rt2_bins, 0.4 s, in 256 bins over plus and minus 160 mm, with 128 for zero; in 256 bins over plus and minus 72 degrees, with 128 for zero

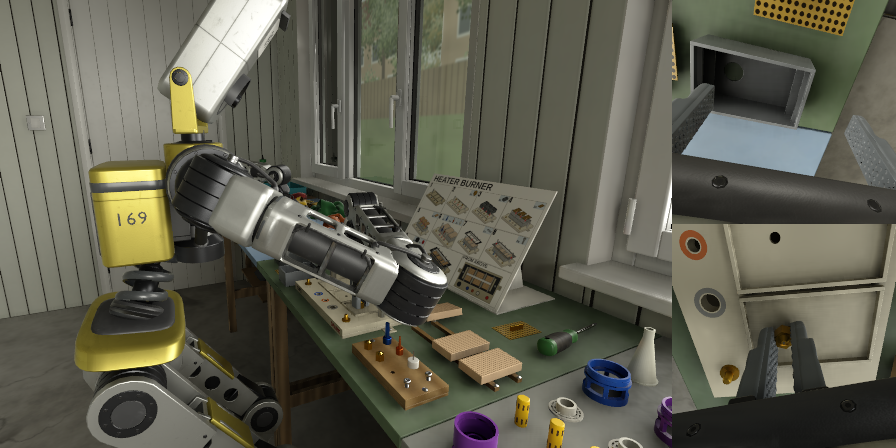R 350 -77 36, 0 0 -100, 98 18 0, 13. L 289 346 62, 0 0 -100, -100 -2 0, 110. Base. Camera -6 -779 398, 38 89 -23, 92 -39 -1

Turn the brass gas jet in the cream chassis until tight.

0 128 128 128 128 128 150 190 128 128 128 128 128 128 0 128 128 128
